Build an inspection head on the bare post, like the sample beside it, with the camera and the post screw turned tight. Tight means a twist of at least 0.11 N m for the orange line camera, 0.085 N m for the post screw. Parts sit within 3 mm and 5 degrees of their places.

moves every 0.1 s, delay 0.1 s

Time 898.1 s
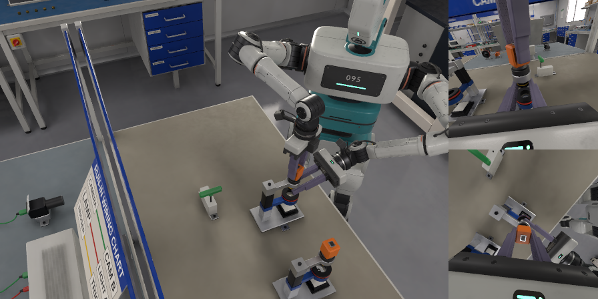C546 R558728442499600499565501576035e516655505 L555746441411527463461500592029e675688446

hold
hold
R500500500501500500500
R499500500501499500500
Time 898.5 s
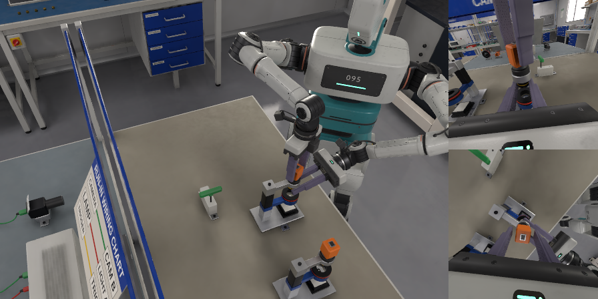C546 R558728442500600499565500576058e516655505 L555746441411527462461500592029e674687446

R499500501500492500500
R499500501500484500500
R500500500500474500500
R500500500500464500500
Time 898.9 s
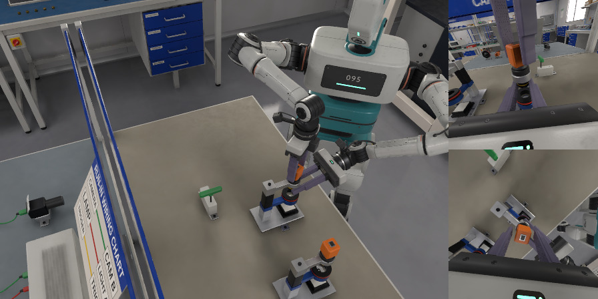C546 R558728443500600500545500589058e515656505 L555746441411527462461500592029e674687446

R499500500500456500500
R500500500500450500500
R500500500500448500500
R500500500500448500500e498506498
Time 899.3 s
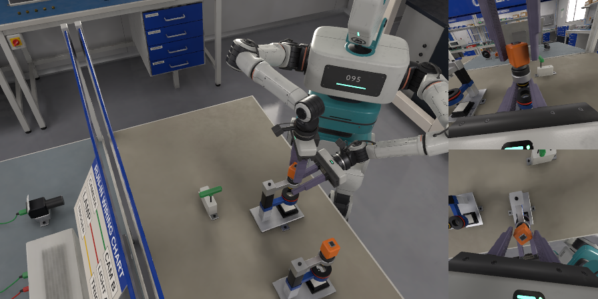C546 R558728443500600500473500596058e513661503 L555746441411527462461500592029e674687446

R500500500500448500500
R500500500500447500500
R500501500500447500500
R500500500500448500500
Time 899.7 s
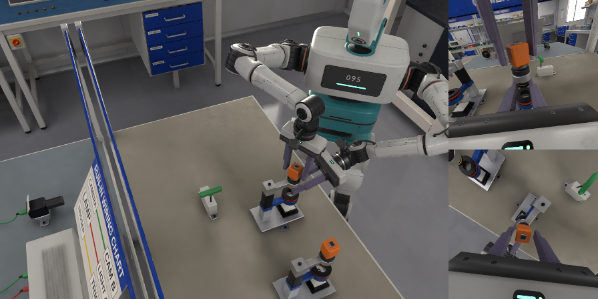C546 R558728443500600500412500547058e512664502 L555746441411527462461500592029e674687446

R500500500500448500500
R500500500500448500500e498505499
R500500500500447500500
R500500500500447499500
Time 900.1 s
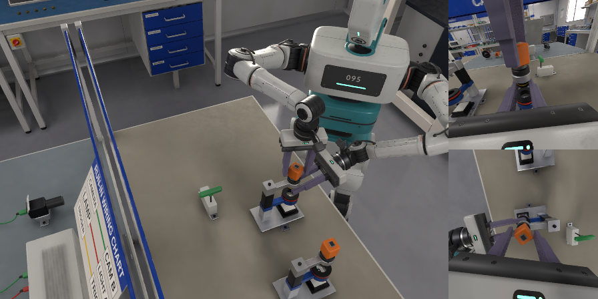C546 R558728443500600500405500469058e512667502 L555746441411527462461500592029e674687446

R500501500500448499500
R500500500500448500500
R500500500500448500500
R500500500500448500500e500503499
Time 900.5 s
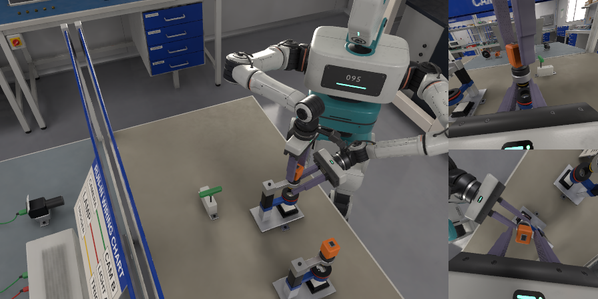C546 R558728443500600500456500410058e511671501 L555746441411527462461500592029e674687446

R500500500500447500500
R500500500500447500500
R500500500500448500500
R500500500500449500500
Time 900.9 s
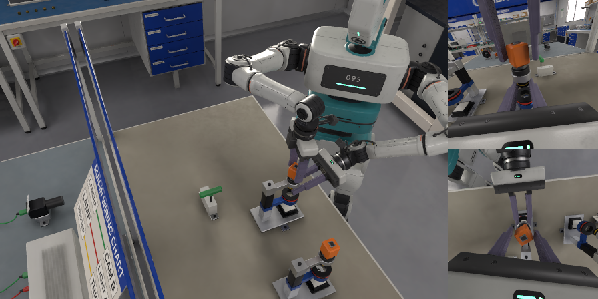C546 R558728443500600500535500406058e511673500 L555746441411527462461500592029e674687446

R500500500500456500500
R500500500500467500500
R500500500500482500500
hold
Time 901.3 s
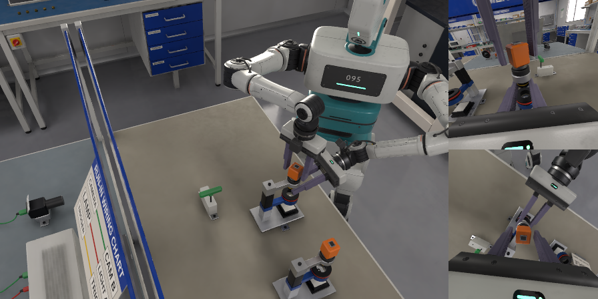C546 R558728443500600500576500435058e510675500 L555746441411527462461500592029e674687446

hold
R500500500500500500460
R500500500500500500460
R500500500500500500460
R500500500500500500460
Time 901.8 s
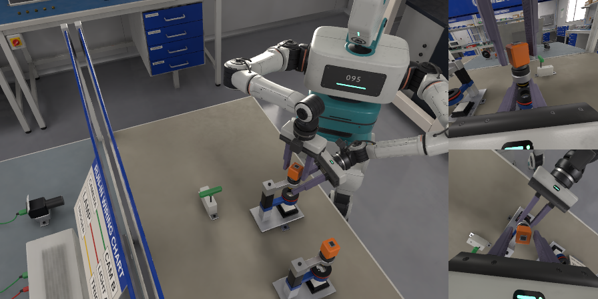C546 R558728443500600500576500436037e510675500 L555746441411527462461500592029e674687446

R500500500500500500490
R500500500500500500490
R500500500500501500490
R500500500500508500500e501497500
R500500500500516500500
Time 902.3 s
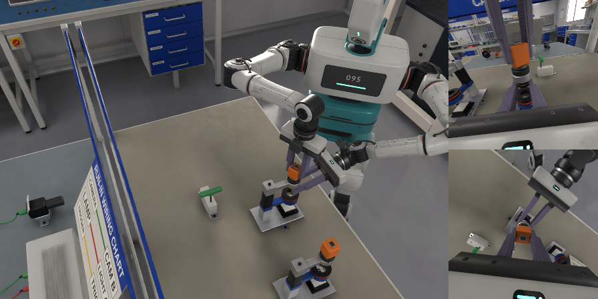C546 R558728443500600500573500432035e510674500 L555746441411527462461500592029e674687446

R500500500500526500500
R500500500500536500500
R500500500501544500500
R500500500501550500500e502492501
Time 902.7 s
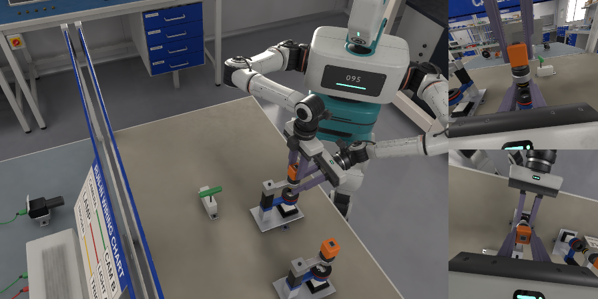C546 R558728442500600500529499404035e511673500 L555746441411527463461500592029e674688446

R500500501500552501500
R500500501501552501500
R499501501501552500500
R499501501501553500500
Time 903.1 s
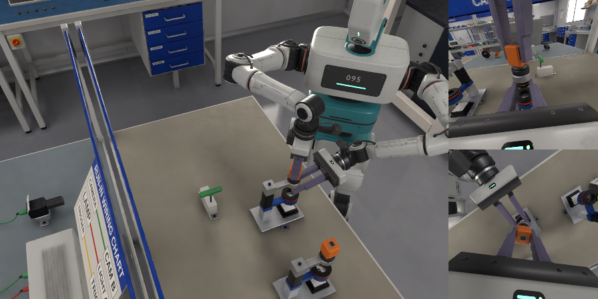C546 R558728442500600499452499412035e511670501 L555746441411527463461500592029e674687446

R500500501501553500500e503492501
R500500502502552500500
R500501502502552500500
R500501502502553500500
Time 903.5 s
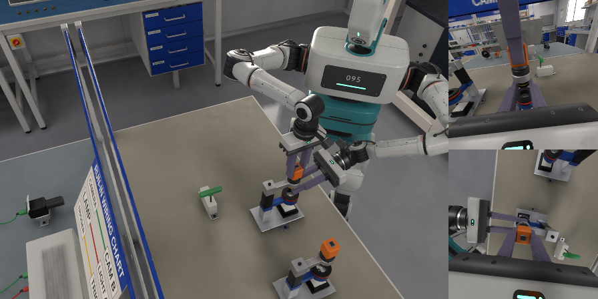C546 R558728442500600498403499474035e511667502 L555746442411527463461500592029e674687446

R501501502502553499500
R501501502502552499500e504491501
R501501502502552499500
R501501502502552499500
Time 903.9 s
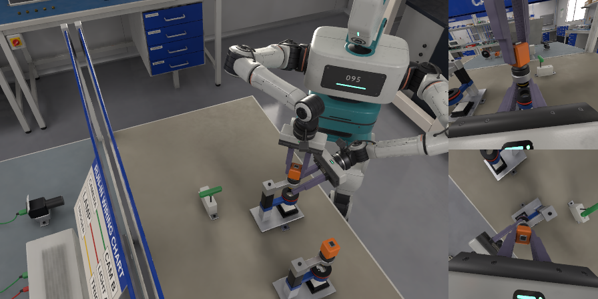C546 R557728442499600498415500552035e512663503 L555746442411527463461500592029e674687446

R502501502502552499500
R502501502501553499500
R502501501501553499500
R502501501501552499500e505490502
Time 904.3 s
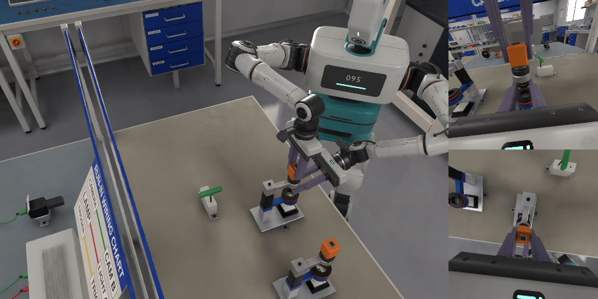C546 R557728442499600499479501598035e513660504 L555746441411527463461500592029e674687446

R502501501501552499500
R502501501501551498500
R502501500501543499500
R502501500500533499500
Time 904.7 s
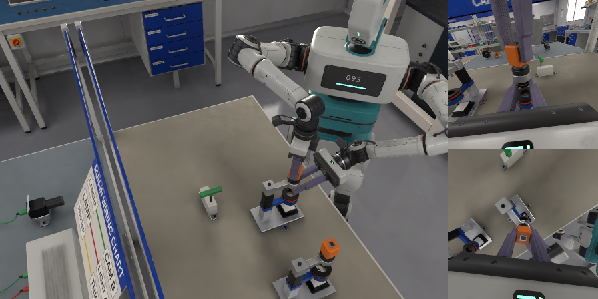C546 R557728443499600500551501586035e516656505 L555746441411527462461500592029e674687446

R501501500500519499500
R501500500
hold
hold
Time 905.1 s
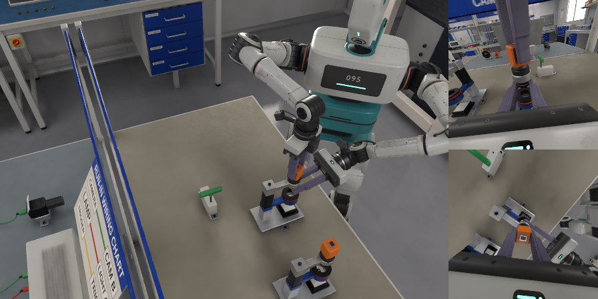C546 R557728443499600500565501576035e516655505 L555746441411527462461500592029e674688446

R501501500500500499523
hold
hold
hold
hold
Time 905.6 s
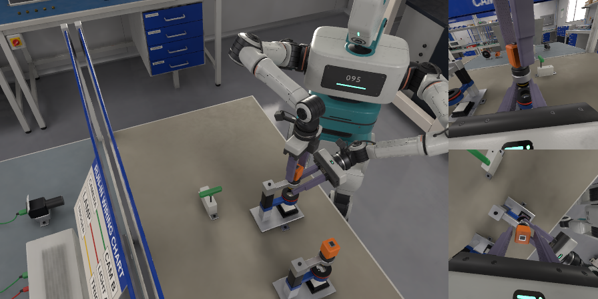C546 R558728443500600500565500576058e516655505 L555746441411527462461500592029e674688446

R500499500 L500500500
R500499500500496500500
R500500500500489500500
R500501500500479500500
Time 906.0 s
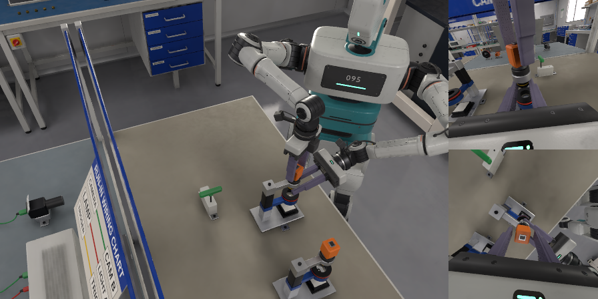C546 R558728443500600500559500581058e516656505 L555746441411527462461500592029e674687446

R500500500500468500500
R500500500500459500500
R500500500500453500500
R499500500500449500500e497506498
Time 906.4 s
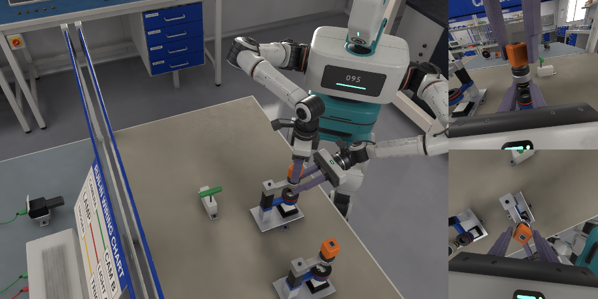C546 R558728443500600500503500600058e514659504 L555746441411527462461500592029e674687446

R500500500500448500500
R500500500500448500500
R500500500500448500500
R500500500500447500500
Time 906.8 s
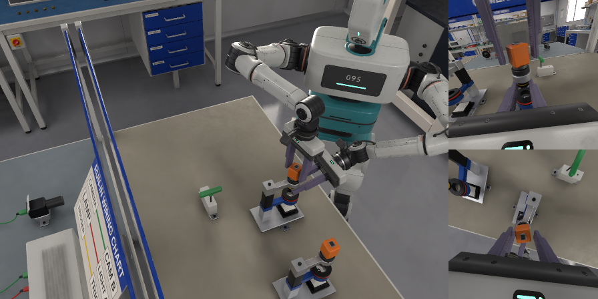C546 R558728443500600500430500572058e513663503 L555746441411527462461500592029e674687446

R500500500500447500500
R500501500500448500500
R500500500500448500500e499505499
R500500500500447500500
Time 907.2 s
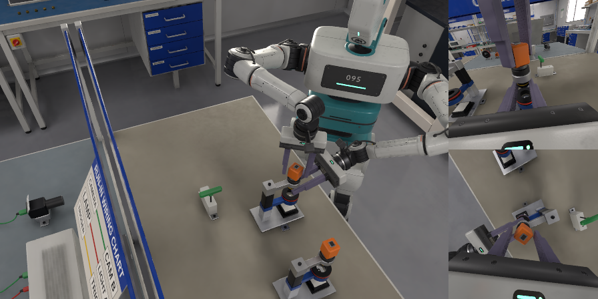C546 R558728443500600500400500499058e512666502 L555746441411527462461500592029e674688446

R500500500500447500500
R500500500500448500500
R500500500500448500500
R500500500500448500500
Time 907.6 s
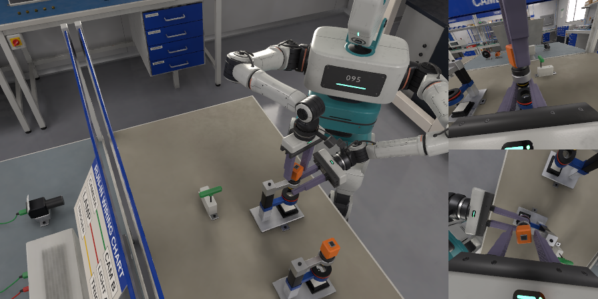C546 R558728443500600500432499427058e511670501 L555746441411527462461500592029e674688446

R500501500500448500500e499504499
R500500500501447500500
R500500500501447500500
R500500500500448500500
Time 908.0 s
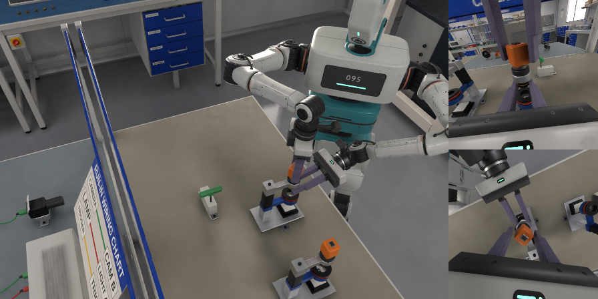C546 R558728443500600500506500400058e511672500 L555746441411527462461500592029e674687446

R500500500500448500500
R500500500500452500500
R500500500500461500500
R500500500500474500500e500499500
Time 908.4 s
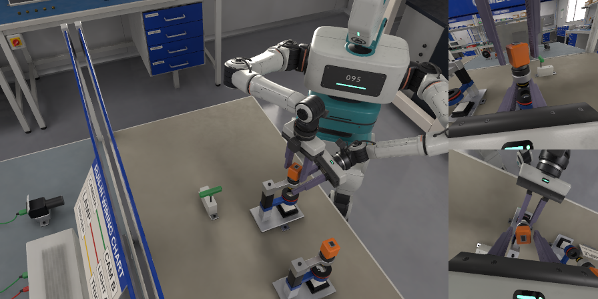C546 R558728443500600499570500428058e510675500 L555746441411527462461500592029e674688446

R500501500500489500500
R500500500
hold
R500500500501500500460
R500500500500500500460
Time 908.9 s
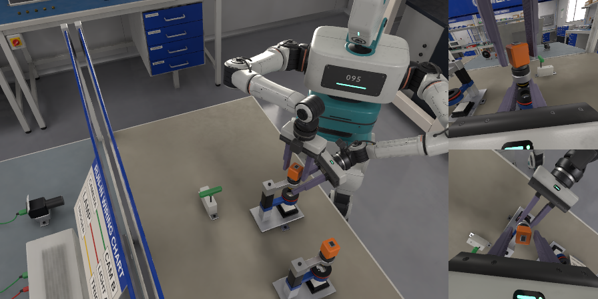C546 R558728443500600500576500435058e511674500 L555746441411527462461500592029e674687446

R500500500500500500460
R500500500500500500460
R500500500500500500490
R500500500500500500490
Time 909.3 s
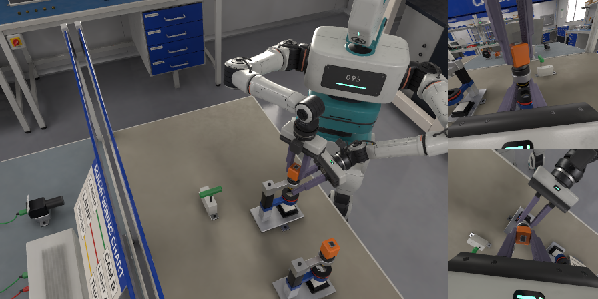C546 R558728443500600500577500436035e510674500 L555746441411527462461500592029e674687446

R500500500500504500490
R500500500500511500500
R500500500500521500500
R500500500500531500500
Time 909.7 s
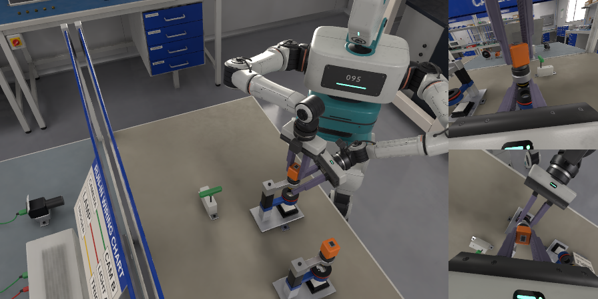C546 R558728442500600500564500423035e511674500 L555746441411527462461500592029e674687446

R500500500500540500500
R500500501500548500500
R500500501500552500500e501493502
R499500501501552500500
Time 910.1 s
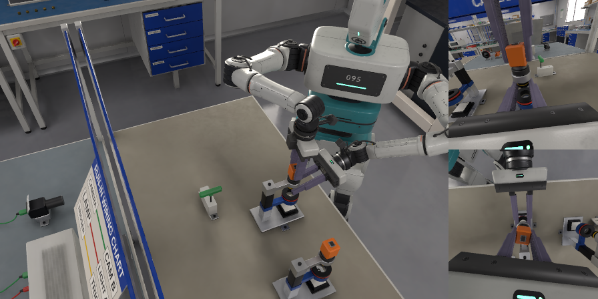C546 R558728442500600499499499400035e510672501 L555746441411526462461500592029e674688446

R499500501501552500500
R499500501501553500500
R500500501501553501500
R500500502501552501500e503490501
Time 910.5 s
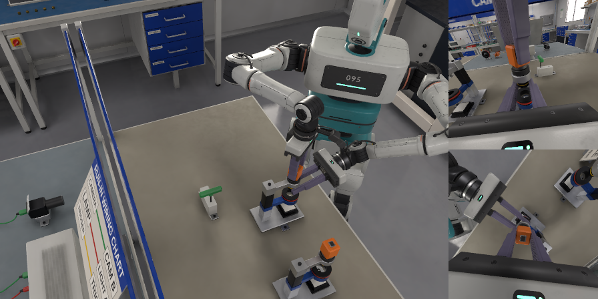C546 R558728442500600499427500431035e511670501 L555746442411527463461500592029e674688446

R500500502501552500500
R500500502501553500500
R500500502501553500500
R501500502502552500500
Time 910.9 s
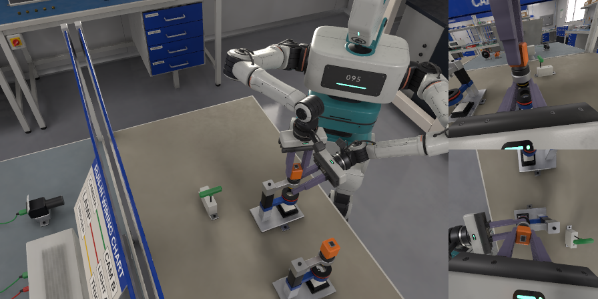C546 R557728442500600498400500505035e511666502 L555746442411526463461500592029e674688446

R501500502502552500500e505490501
R501500502501552500500
R502500502501552500500
R502500502501552499500
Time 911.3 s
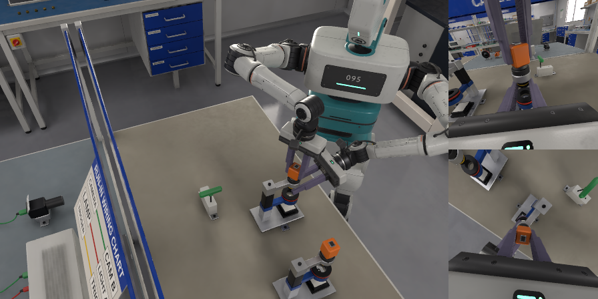C546 R557728442499600499434501575035e512663503 L555746442411526463461500592029e675688446

R502500501501552499500
R502500501501552499500
R502500501501553499500e506489502
R502500501501553499500
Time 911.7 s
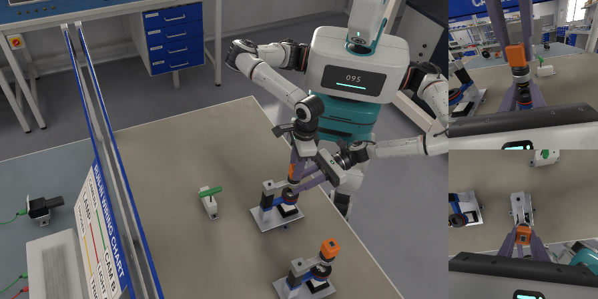C546 R557728442499600499509501600035e514659504 L555746441411527463461500592029e675688446

R502500501501547499500
R502500501501539499500
R502500500501526499500
R502500500500511499500
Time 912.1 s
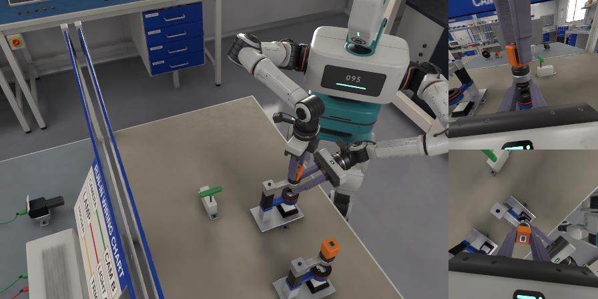C546 R557728443499600500563501578035e516656505 L555746441411527462461500592029e675688446

hold
hold
R501500500501499499523
hold
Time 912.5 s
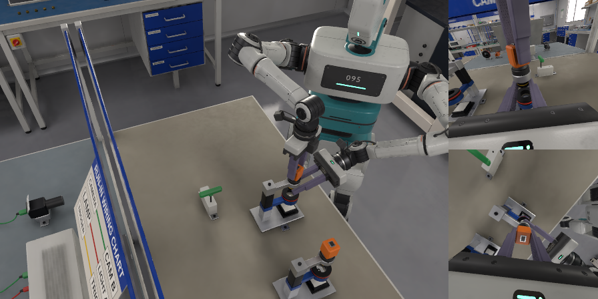C546 R557728442499600500565501576035e516655505 L555746441411527462461500592029e675688446

hold
hold
hold
R500500500
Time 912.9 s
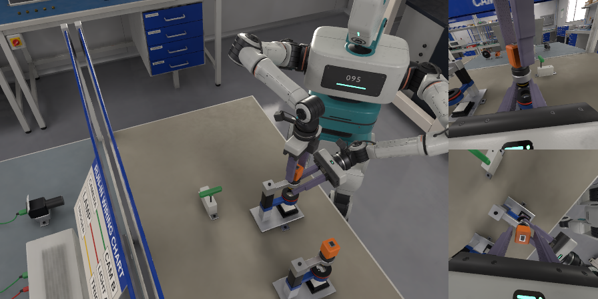C546 R558728443500600500564500577058e516656505 L555746441411527462461500592029e674688446

R500500500500499500500
R500500500500493500500
R500500500500485500500
R499500500500474500500
R499500500500464500500
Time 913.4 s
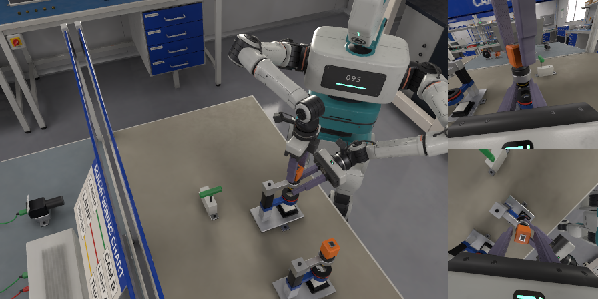C546 R558728443500600500551500586058e515657504 L555746441411527462461500592029e674688446

R500500500500456500500
R500500500500450500500
R501500500500448500500
R500501500500448500500e497506499
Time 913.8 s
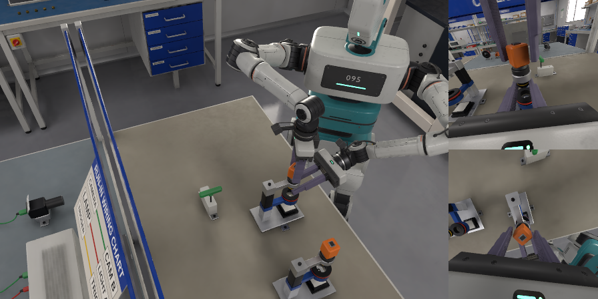C546 R558728443500600500483500599058e513661503 L555746441411527462461500592029e674688446

R500500500500447500500
R500500500500447500500
R500500500500448500500
R500500500500448499500
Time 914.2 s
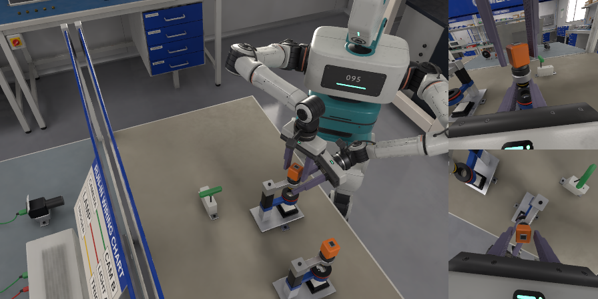C546 R558728443500600500417500556058e512665502 L555746441411527462461500592029e674687446

R500500500500447499500
R500501500500448500500
R500500500500448500500e499504499
R500500500500447500500
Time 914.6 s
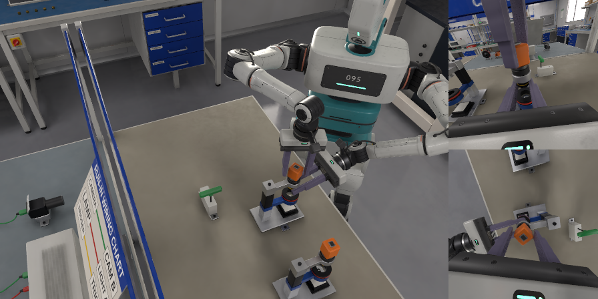C546 R558729443500600500402500479058e511668501 L555746441411527462461500592029e674687446

R500500500500447500500
R500500500500448500500
R500500500500448500500
R500500500500448499500
